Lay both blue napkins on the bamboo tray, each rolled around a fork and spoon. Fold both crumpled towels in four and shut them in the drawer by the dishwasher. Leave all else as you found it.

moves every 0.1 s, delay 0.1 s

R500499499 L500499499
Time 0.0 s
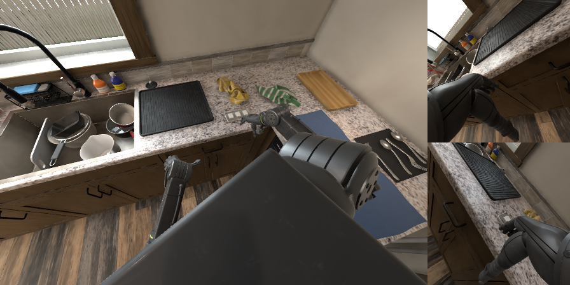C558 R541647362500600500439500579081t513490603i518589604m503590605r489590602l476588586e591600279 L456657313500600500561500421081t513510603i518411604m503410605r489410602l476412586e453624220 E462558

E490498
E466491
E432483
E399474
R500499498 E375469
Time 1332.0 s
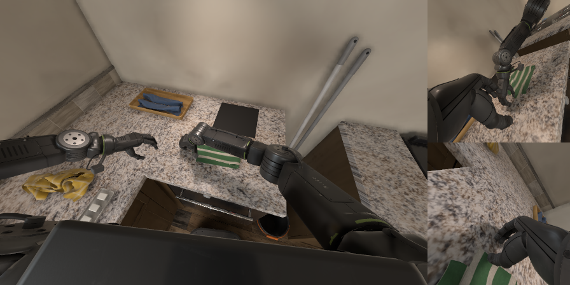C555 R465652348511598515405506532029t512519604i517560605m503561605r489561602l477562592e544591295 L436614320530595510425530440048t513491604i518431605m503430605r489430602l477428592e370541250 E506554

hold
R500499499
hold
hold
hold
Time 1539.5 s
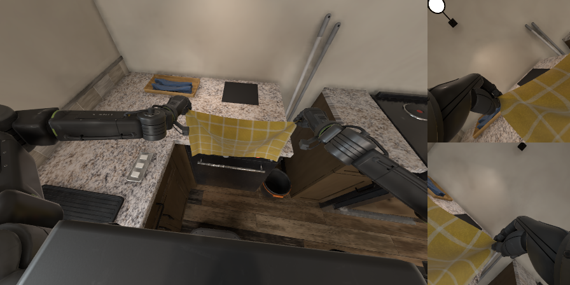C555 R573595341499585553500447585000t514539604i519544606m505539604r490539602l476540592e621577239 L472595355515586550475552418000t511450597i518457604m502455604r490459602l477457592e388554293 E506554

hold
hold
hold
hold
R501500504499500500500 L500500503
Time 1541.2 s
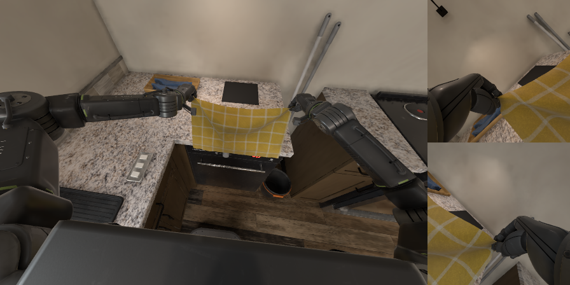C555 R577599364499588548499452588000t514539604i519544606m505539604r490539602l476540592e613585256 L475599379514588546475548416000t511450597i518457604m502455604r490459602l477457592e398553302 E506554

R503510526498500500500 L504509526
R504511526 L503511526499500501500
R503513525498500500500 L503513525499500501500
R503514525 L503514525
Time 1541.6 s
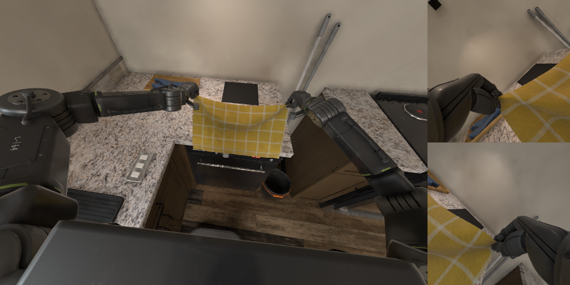C555 R578603373499589546499454589000t514539604i519544606m505539604r490539602l476540592e608587263 L476603388514589544475547415000t511450597i518457604m502455604r490459602l477457592e404554306 E506554

R503514524499501500500 L503515524499499501500
R503515522499501500500 L503515522499499501500
R503513519 L503513519
R502511515499500500500 L502511515499500500500
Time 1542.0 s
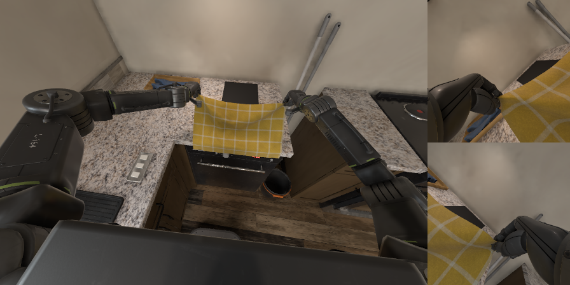C555 R579609382499590544499456590000t514539604i519544606m505539604r490539602l476540592e604588269 L478608396513589543475545414000t511450597i518457604m502455604r490459602l477457592e410557309 E506554

R501507511 L501508510
R500504505 L500504506
hold
hold
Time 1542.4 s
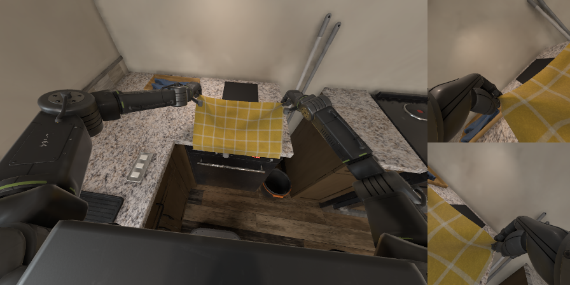C555 R580611385499590543499457590000t514539604i519544606m505539604r490539602l476540592e601588273 L478611400513590542474544414000t511450597i518457604m502455604r490459602l477457592e414559311 E506554

R500499499
hold
hold
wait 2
B503500500
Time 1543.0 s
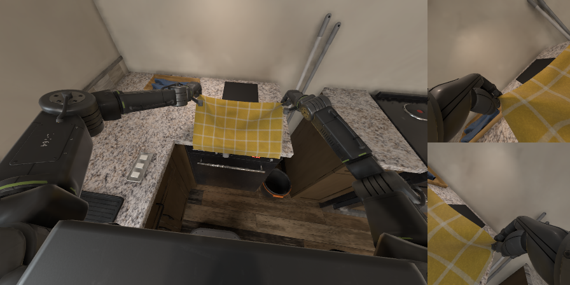C555 R580611386499590543499457590000t514539604i519544606m505539604r490539602l476540592e600588273 L478611400513590542474544414000t511450597i518457604m502455604r490459602l477457592e415559311 E506554

B511500500
L499500499 B523499501
B534499502
B542499502
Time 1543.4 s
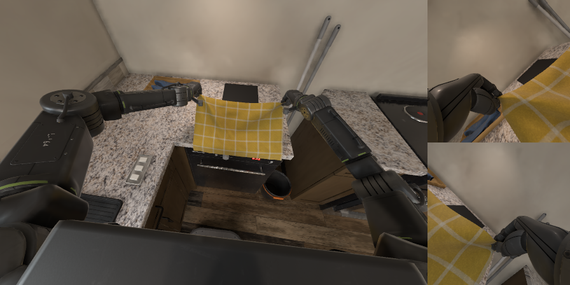C554 R580611387499590544499456590000t514539604i519544606m505539604r490539602l476540592e600588274 L478611401513589543474545414000t511450597i518457604m502455604r490459602l477457592e415559312 E506554

B545499501
B543499501
B537499502
B528500502
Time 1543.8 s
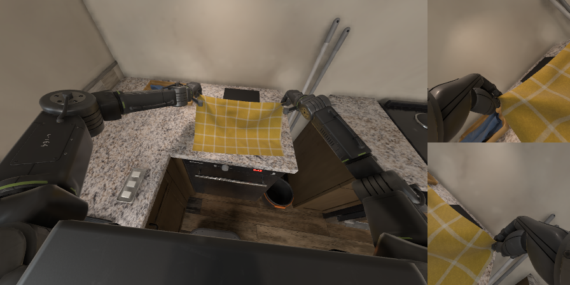C555 R580612385499590543499457590000t514539604i519544606m505539604r490539602l476540592e600588269 L478612400513590542475544414000t511450597i518457604m502455604r490459602l477457592e415559307 E506554

L499496494500500500500 B516500501
hold
hold
hold
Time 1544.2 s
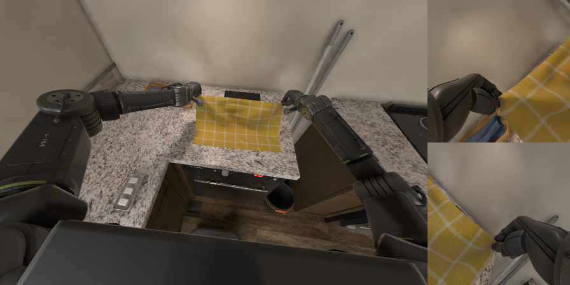C555 R580611385499590543499457590000t514539604i519544606m505539604r490539602l476540592e601588271 L478611399513590542474544414000t511450597i518457604m502455604r490459602l477457592e414558309 E506554

hold
hold
hold
hold
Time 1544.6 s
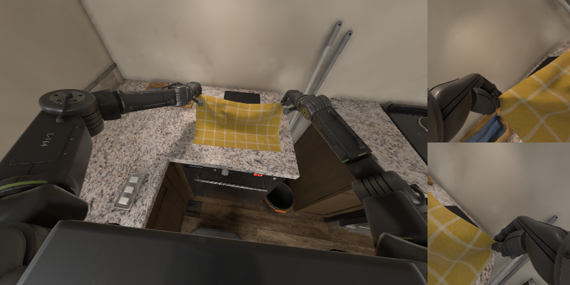C555 R580612386499590543499457590000t514539604i519544606m505539604r490539602l476540592e600588273 L478611400513590542474544414000t511450597i518457604m502455604r490459602l477457592e415559311 E506554

hold
hold
hold
hold
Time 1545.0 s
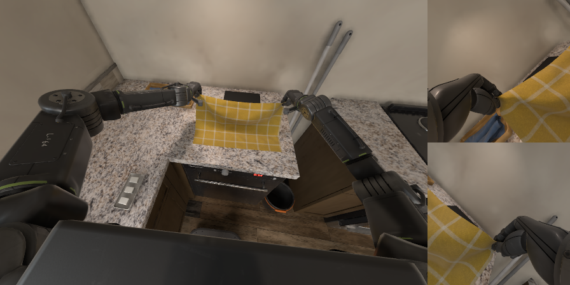C555 R580611386499590543499457590000t514539604i519544606m505539604r490539602l476540592e600588273 L478611400513590542474544414000t511450597i518457604m502455604r490459602l477457592e415559311 E506554

hold
hold
hold
hold
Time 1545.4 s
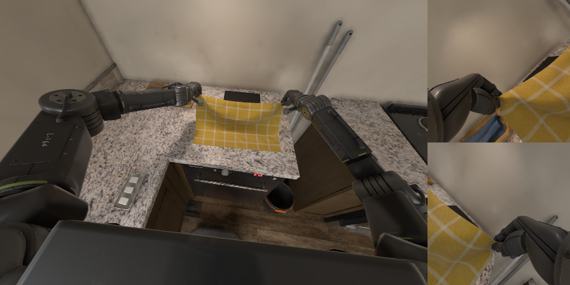C555 R580611386499590543499457590000t514539604i519544606m505539604r490539602l476540592e600588273 L478611400513590542474544414000t511450597i518457604m502455604r490459602l477457592e415559311 E506554

hold
hold
hold
R501502501 L500502500
R502505504500499500500 L501505501500499500500
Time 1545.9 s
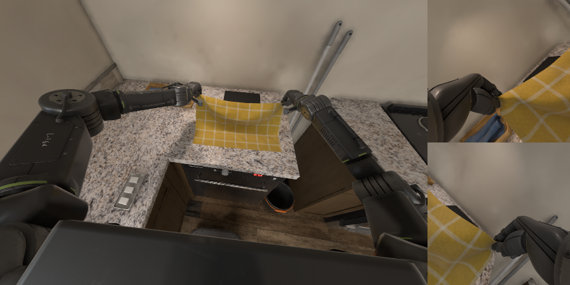C555 R580611386499590543499457590000t514539604i519544606m505539604r490539602l476540592e600588273 L478611400513590542474544414000t511450597i518457604m502455604r490459602l477457592e415559311 E506554

R503510507 L502510503
R504513510500498500500 L503514505500498500500
R505516511 L504517506500498500500
R504517512 L504517506
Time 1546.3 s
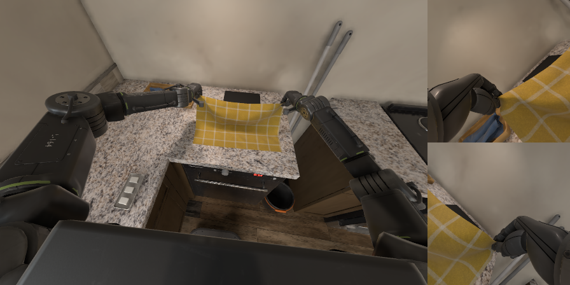C555 R581614388498590543498457590000t514539604i519544606m505539604r490539602l476540592e599588275 L479614401512590542475544413000t511450597i518457604m502455604r490459602l477457592e417561311 E506554

R503517511501499499500 L503518506
R502518510 L502518507500499500500
R502520510 L501520508501499500500
R502521510502500500500 L501522509502499500500
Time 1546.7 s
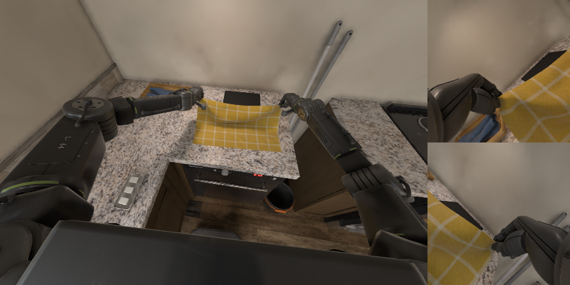C555 R582621392498590544497456590000t514539604i519544606m505539604r490539602l476540592e596588278 L480620404512590542476543413000t511450597i518457604m502455604r490459602l477457592e421565312 E506554

R501522510503500500500 L501523510503500500500
R501522508503500500500 L500521509504500499500
R500517505504500500500 L500517505504500499500
R499512500504500500500 L499512499504499499500
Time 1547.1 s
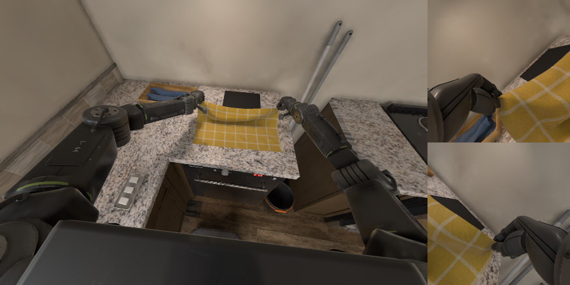C555 R583628396498589546496454589000t514539604i519544606m505539604r490539602l476540592e591589281 L480628408512589544477545414000t511450597i518457604m502455604r490459602l477457592e427572312 E506554

R498507492505500500500 L499508492505500499500
R497504484505500500500 L498504484505500499500
R496502476505500500500 L497502477506500498500e481512490
R496501472505500500500 L496501472506500498500
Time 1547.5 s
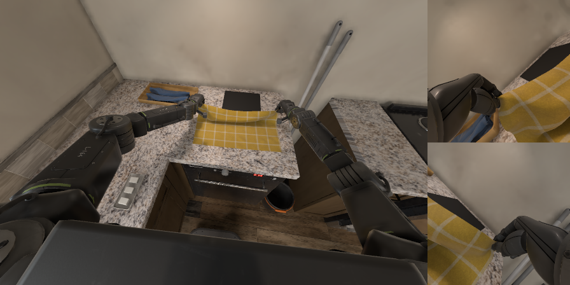C555 R583632395498587550496450586000t514539604i519544606m505539604r490539602l476540592e590592279 L480632407513587548477550416000t511450597i518457604m502455604r490459602l477457592e426578310 E506554

R496501470505500500500 L496502471505500498500
R496502470505500500500 L496502471505500499500
R497502472505500500500 L497503473504500499500
R497503474504500500500 L497503474503500499500
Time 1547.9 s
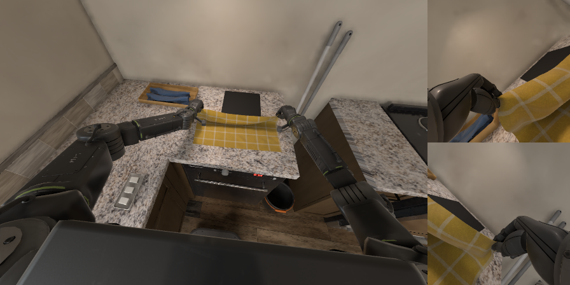C555 R582632387498584555497445584000t514539604i519544606m505539604r490539602l476540592e592600269 L479632398514583553479555419000t511450597i518457604m502455604r490459602l477457592e418581306 E506554

R497503476503500500500 L497503476503500499500
R497504476503500500500 L497504476
R497505476503500500500 L497505477503500499500
R497505476 L497505477
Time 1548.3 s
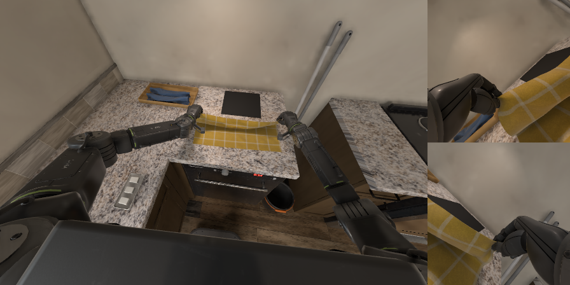C555 R581634379498581558497442581000t514539604i519544606m505539604r490539602l476540592e593606260 L478634390515581556479558422000t511450597i518457604m502455604r490459602l477457592e413584301 E506554

R497506477503500500500 L497506477502500499500e490506491
R497506478503500500500 L497506477502500499500e491505491
R496508478503500500500 L497508477503500499500e492507491
R497509478503500500500 L498509478503500499500
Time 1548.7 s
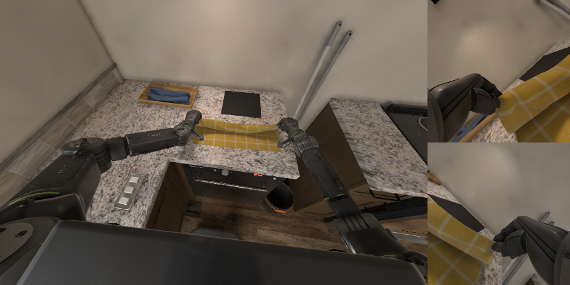C555 R580635372498579561497439579000t514539604i519544606m505539604r490539602l476540592e592610252 L477635383515580558480560423000t511450597i518457604m502455604r490459602l477457592e409587298 E506554

R498510480503500500500 L498510480503500499500
R498509482 L498508483503500499500
R498508486502500500500 L498507486
R498505489 L499505490
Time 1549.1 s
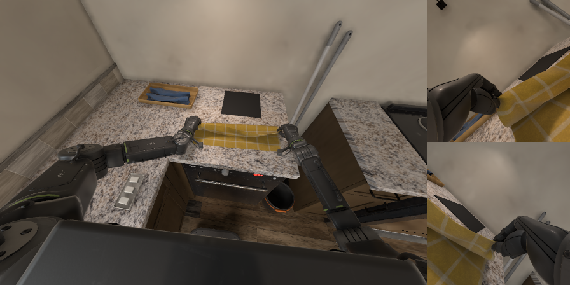C555 R579638365498578563497437577000t514538604i519544606m505539604r490539602l476540592e591613246 L477638377516577561480563425000t511450597i518457604m502455604r490459602l477457592e406590295 E506554

L499503493501500500500
hold
hold
hold
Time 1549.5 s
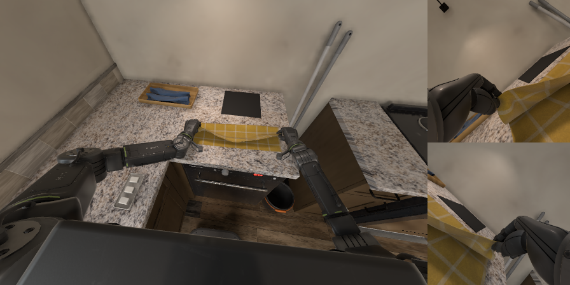C555 R579640363498577564497436577000t514538604i519544606m505539604r490539602l476540592e590614243 L477640374516576562480564426000t511450597i518457604m502455604r490459602l477457592e406591293 E506554

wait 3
R500500498
R500501497501500500500 L499501497
R500503494 L498503495
R500505491 L497506491
R501508488502500501500 L497508488501500499500
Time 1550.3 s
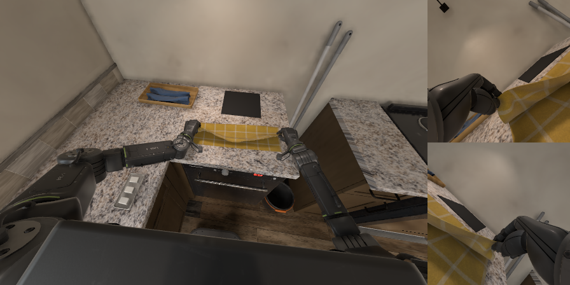C555 R579640362498577564497436576000t514538604i519544606m505539604r490539602l476540592e589615242 L476640373516576562480564426000t511450597i518457604m502455604r490459602l477457592e405591293 E506554

R500510487 L497510487
R500511487502500500500 L497511488502500499500
R499512488502500500500 L498512489
R499512489502500500500 L498512490502500500500
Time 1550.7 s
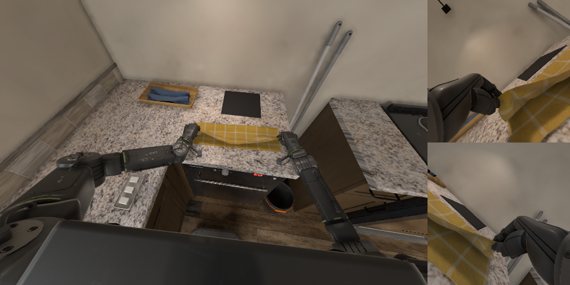C555 R579643359497575566497434575000t514538604i519544606m505539604r490539602l476540592e588616239 L476644370517576563481565427000t511450597i518457604m502455604r490459602l477457592e405593290 E506554

R499512490502500500500 L499512490502500500500
R499511492502500500500 L499511492502500499500
R499509494502500500500 L499509493502500499500
R499506496 L499507495
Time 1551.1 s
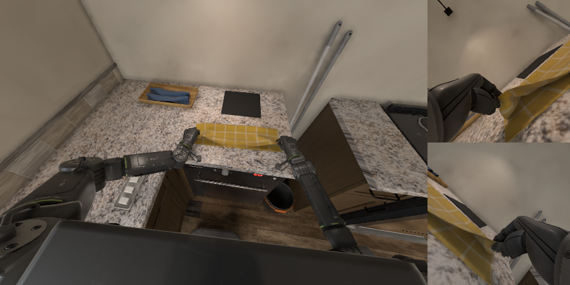C555 R579648355497574567497433574000t514538604i519544606m505539604r490539602l476540592e586618236 L475648367517574565481567428000t511450597i518457604m502455604r490459602l477457592e405596288 E506554

R500503497
R500501498
hold
hold
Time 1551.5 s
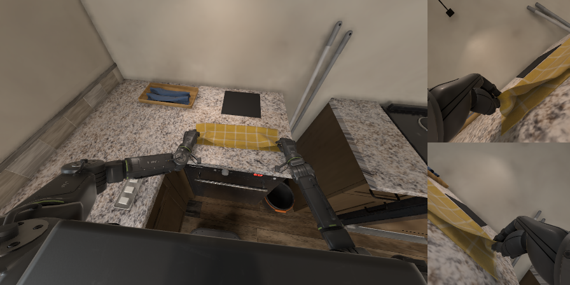C555 R579649355497573568497432573000t514538604i519544606m505539604r490539602l476540592e585618235 L475650366518573566481568429000t511450597i518457604m502455604r490459602l477457592e405597287 E506554

R500500498501500500500 L500500497501500500500
R500501497 L499500496e500499501
R500502496502499500500 L498501494502500500500e499499500
R499502495502499500500 L497502492502500500500
R499503494502499500500 L497503491502500500500
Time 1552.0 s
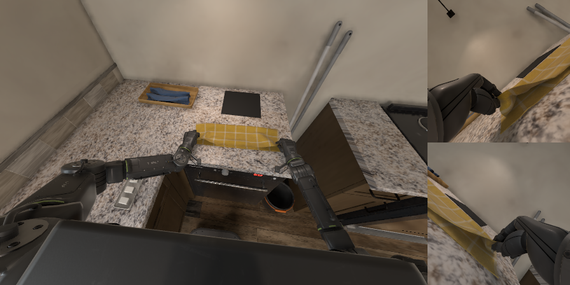C555 R579650354497573569497431573000t514538604i519544606m505539604r490539602l476540592e585618235 L475650365518573566481569430000t511450597i518457604m502455604r490459602l477457592e405597287 E506554

R499504493502500500500 L498504491502500499500
R499504493503500500500 L498504492503500499500
R499504493 L499504493
R500503495502500500500 L499503494
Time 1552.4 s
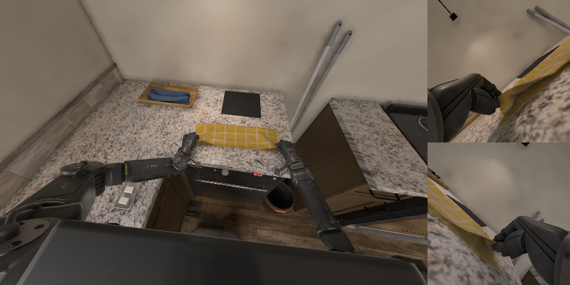C555 R579651352497571570497429571000t514538604i519544606m505538604r490539602l476540592e584619233 L474651363518571568482571432000t511450597i518457604m502455604r490459602l477457592e405598286 E506554

R500503496 L499503495501500500500
R500501497501500500500
hold
hold
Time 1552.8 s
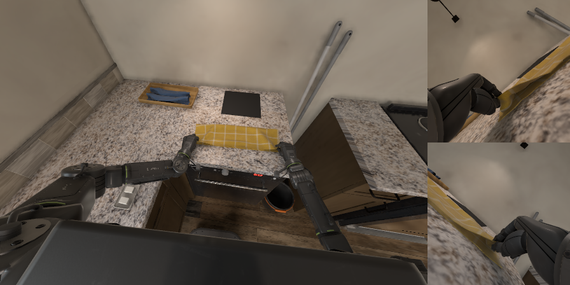C555 R579652351497570572497428570000t514538604i519544606m505538604r490539602l476540592e583619232 L474652361518570569482572433000t511450597i518457604m502455604r490459602l477457592e405599285 E506554

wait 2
R500499498 L498499496
R499499497500501500500t504533479i496479489m499493496 L496499493
Rt502525486i497483492m499496498r500502500l500502500 L496498493t505493496i499510496m501506498r500499500l500498500
R499498498t500509496i498492497m499501500r500504500l500504500 L497498495t503508504i499501500m501500500r500494500l499495500
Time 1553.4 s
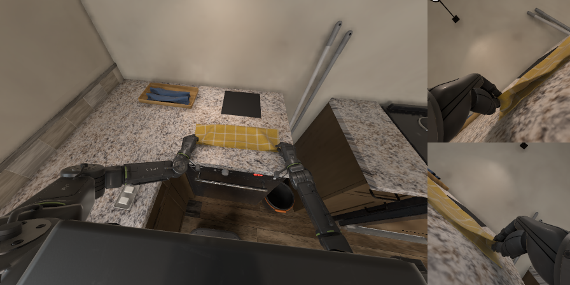C555 R579652351497570572497428569000t514538604i519544606m505538604r490539602l476540592e582620232 L473652361518570569482572433000t511450597i518457604m502455604r490459602l477457592e404599285 E506554

Rt499492500i499504499m499511501r500508500l499513501 L499497498t502522507i500491502m500493501r500492500l500491500
R500497499t499496501i499500499m499507502r500505500l500505500 L499497499t502521507i499494501m501496500l500495500
R500497499t499490500i499505498m499513502r500508500l500507500 L500497499t503530508i499487502m500492501r500493500l501492500
R500496499i499503499m499506502r500504500l501501499 L500497498t504530508i499489502m501496501r500497500l501497500
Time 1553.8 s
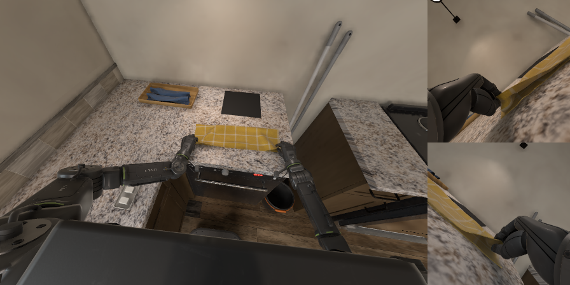C555 R579652351497570572497428570000t513534604i518547606m504545604r490545602l476549592e582620231 L473652360518570569482572433000t511452597i518457603m502454604r490452602l476450592e403598284 E506554

R500496496t500491500i500508500m500508500r500508500l501506500 L499497496t505540508i498482502m501491502r500493500l500493500
R501497492t500497500i500503501m500501500r500503500l501503500 L497497492t502515502i499495500m501497500r500498500l500498500
R502497484499500500500t500494500i500506500m500506499r500508500l500508500 L494497485t499502500i500497500m500494500r500495500l500495500
R503498477t500498500i500503500m500502500r500504500l500504500 L492498478499500500500t498499500i501502500
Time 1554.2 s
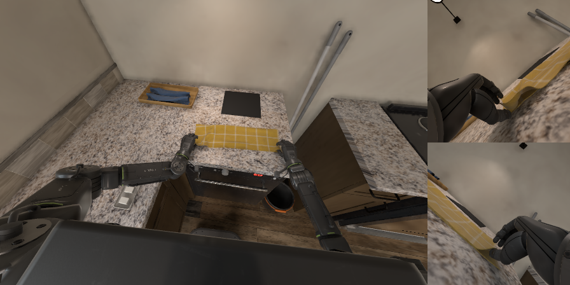C555 R579651350497570572497428569014t513526604i518552605m503553605r490552602l477553592e582620230 L472651359518570569482572433026t515482605i517441606m503447605r490446602l477444592e402598284 E506554

R502497474499500500500t500496500i500504500m500504500r500505500l500505500 L492498475t498498499m500497500r500497500l500497500
R501496475499500500500 L492496477498500500500t499498499i501500500m500498500r500498500l500498500
R501494480498500500500t500497500i500503500m500503500r500502500l500503500 L494495481497500501500t499498500e489493495
R501492484496500500500r500502500l500503500 L496492486496500501500t499500500i500498500m500498500r500498500l500497500e490490498
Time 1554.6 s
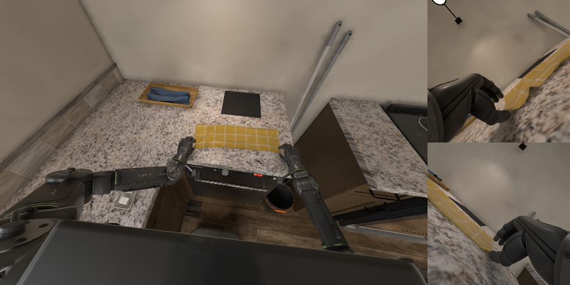C555 R580650342497571571497429570021t513523604i518556605m503556605r489557602l477558592e584619223 L470650352518570569482571432026t513481605i518443606m503443605r490443602l477441592e398597280 E506554

R501488488494500500500t500498500i500502500m500502500r500502500 L497488490495500501500l500498500
R500483490493500500500t500497500i500502500m500502500r500503500l500503500 L497483492493500502500t500501500i500498500m500498500r500497500l500497500
R500479491491500500500t500497500i500503500m500503500 L498479493491500502500t500502500i500498500m500498500
R500475492490500499500t500497500r500502500l500502500 L498475494490500503500m500498500l500498500
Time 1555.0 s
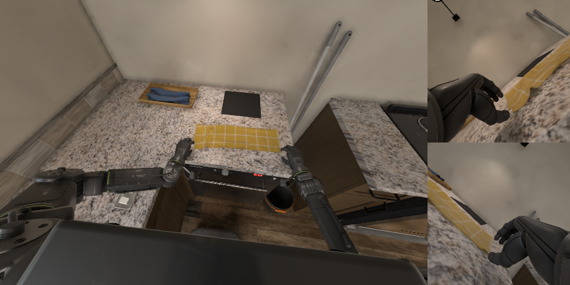C555 R580647338498575567498433575026t512520604i518559605m503559605r489560602l477561592e587616218 L469647348517575564481567428027t512481605i518441606m503441605r490441602l477439592e394594279 E506554

R500474494489500499500t500497500i500503500m500503500r500502500l500502500 L499474495490500503500t500503500i500498500m500497500r500498500l500498500
R500476496490499499500t500497500r500503500l500503500 L499475497491500503500m500498500
R500480497492499500500i500502500m500502500 L500480498492500502500i500498500m500498500r500498500l500498500
R500484498494500500500 L500484499494500502500
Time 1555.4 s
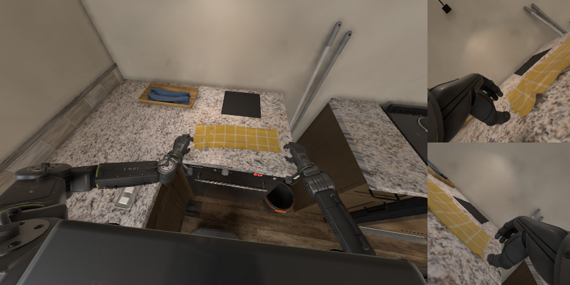C555 R580639336498582557497443582033t512517604i518562605m503562605r489562602l477564592e594612218 L468639346515582556479557421033t512483605i518438606m503438605r490438602l477436592e390588280 E506554

R500490499496500500500 L500490499496500501500
R499494499
hold
hold
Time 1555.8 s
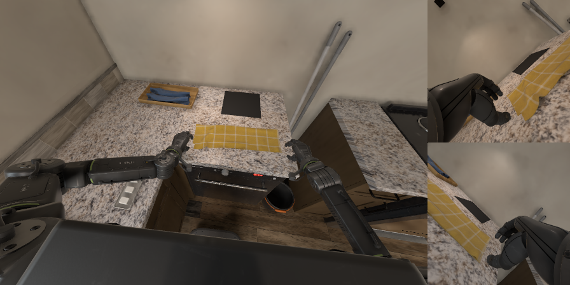C555 R580636335498585552497448585035t512516604i518563605m503563605r489564602l477565592e597609219 L468635346513585551478552418034t512484605i518437606m503437605r490437602l477435592e389585281 E506554

hold
hold
Re504499501 L500499499
R500499499e505501502 Le499500503
Re506505502 Le498502503
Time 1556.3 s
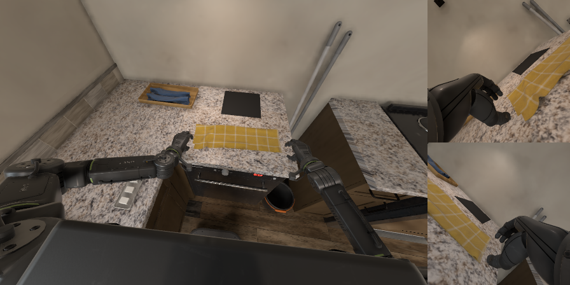C555 R580635335498585552496448585035t512515604i518563605m503563605r489564602l477565592e598609219 L468635346513585551478552418034t512484605i518437606m503437605r490437602l477435592e389585281 E506554

Re506508502 Le497505503
Re507511502 L500499499e496509501
R500498499e508513503 Le496511501
Re508515503 Le495512501
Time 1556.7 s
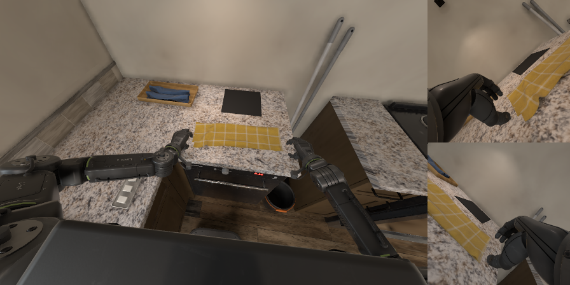C555 R580631335498585552496448585035t512515604i518563605m503563605r489564602l477565592e600606220 L468631346513585551478552418034t512484605i518437606m503437605r490437602l477435592e388582282 E506554

Re509516504 Le495513502
Re510517504 Le495514502
Re510518505 Le495515502
Re510518506 Le495515502
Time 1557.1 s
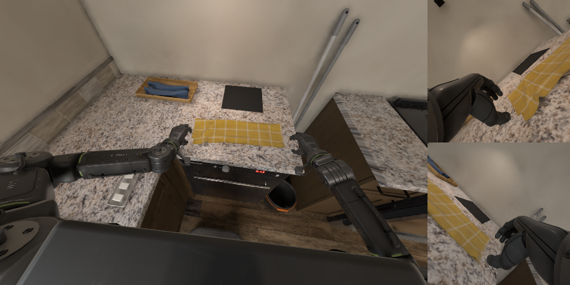C555 R580622335498585552497448585035t512515604i518563605m503563605r489564602l477565592e603603221 L468623346513585551478552418034t512484605i518437606m503437605r490437602l477435592e387578283 E506554

Re510517506 Le496515502
Re510516506 Le496515502
Re510516507 Le497515502
R500500499e509515506 L499500499e497514502
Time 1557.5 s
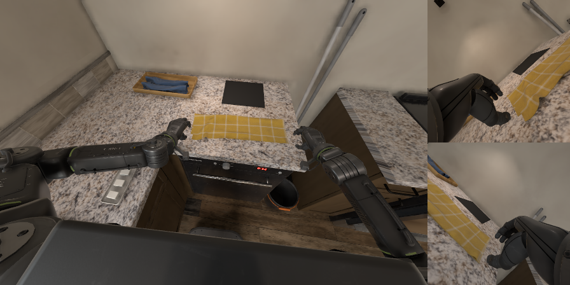C555 R580614335498585552497448585035t512515604i518563605m503563605r489564602l477565592e606600222 L468614346513585551478552418034t512484605i518437606m503437605r490437602l477435592e385574283 E506554

Re508513506 Le498512502
R500500499e506510505 Le498510501
Re504508504 L500500499e499508501
R499500499 Le500506501
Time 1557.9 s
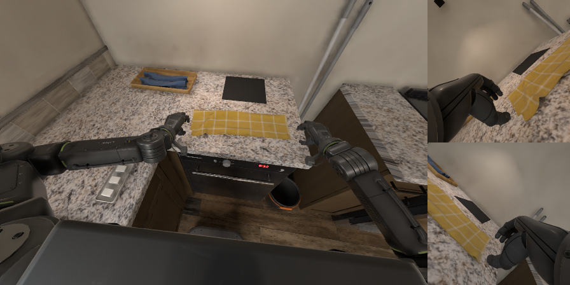C555 R580607335498585552497448585035t512515604i518563605m503563605r489564602l477565592e609598224 L468607346513585551478552418034t512484605i518437606m503437605r490437602l477435592e384571284 E506554

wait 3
R500500499
hold
hold
R494499503499497499500
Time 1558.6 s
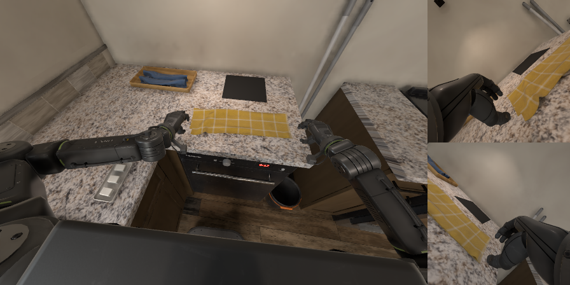C555 R580605335498585552496448585035t512515604i518563605m503563605r489564602l477565592e609598225 L468605346513585551478552418034t512484605i518437606m503437605r490437602l477435592e384571284 E506554

R487497509498493498500t500499500i500501500m500501500r500501500l500501500
R478495517496488497500
R472494522495483496500t500498500i500502500m500502500r500502500l500502500
R468494525494481495500r500501500
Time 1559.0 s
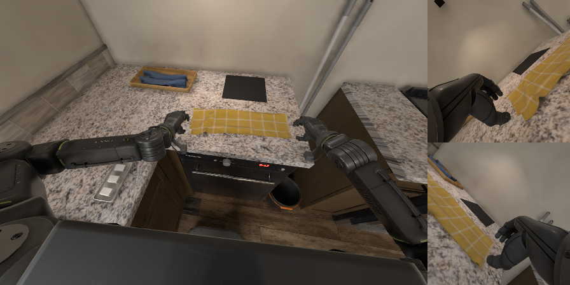C555 R575605339496587549488450586037t512515604i518564605m503564605r489565602l477566592e611596229 L468605346513585551478552418034t512484605i518437606m503437605r490437602l477435592e384571284 E506554

R467494525493480494500r500501500
R467495524493479494500i500501500r500501500
R468496524493479495500t500499500i500501500m500501500l500501500
R468497523494479495500r500501500
